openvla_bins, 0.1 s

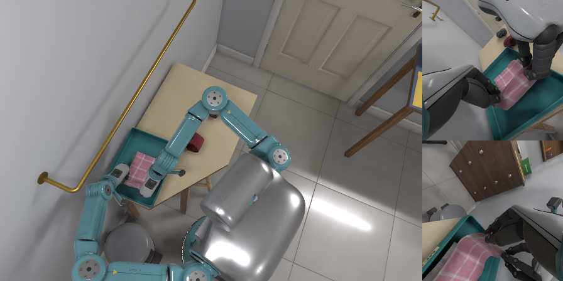R -268 195 1306, -36 14 92, -46 83 -31, 0, tips 14 40 125, 22 52 126, 4 53 125. L -356 154 1316, -12 32 94, -36 87 -34, 0, tips 14 -38 125, 22 -47 125, 4 -49 125. Base. Camera 2213, 10 -40 -91

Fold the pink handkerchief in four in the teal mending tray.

130 123 129 127 127 128 0 128 128 128 128 128 128 128 128 128 130 123 129 126 126 128 0 128 128 128 128 128 128 128 128 128 128 128 128
